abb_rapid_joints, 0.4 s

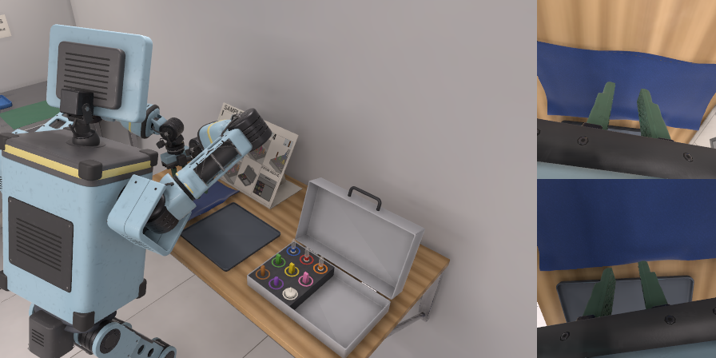R joints 140 26 -131 116 -71 49 172, 420 -108 91, 1 13 -99, 99 -15 -1, 30. L joints 119 16 -105 96 -78 71 143, 452 6 92, -5 -11 -99, 92 -39 0, 30. Torso joints 461. Base. Camera -615 -921 1022, 74 38 -56, 46 -89 0
T_ROB_R: MoveAbsJ [140.3,26.3,-130.9,115.7,-71.2,49.1,171.9], vmax, fine, tool0;
T_ROB_R: g_MoveTo 30.1;
T_ROB_L: MoveAbsJ [118.8,16.1,-104.9,95.6,-77.8,71.3,143.3], vmax, fine, tool0;
T_ROB_L: g_MoveTo 29.6;
Set_torso [461.0];
Set_base [0.0,0.0,0.0];

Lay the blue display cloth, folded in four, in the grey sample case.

T_ROB_R: MoveAbsJ [137.7,23.4,-135.0,114.2,-73.9,43.7,172.9], vmax, fine, tool0;
T_ROB_R: g_MoveTo 60.1;
T_ROB_L: MoveAbsJ [115.2,14.5,-106.9,93.2,-80.4,68.8,142.2], vmax, fine, tool0;
T_ROB_L: g_MoveTo 59.5;
Set_torso [462.4];
Set_base [0.0,0.1,0.0];
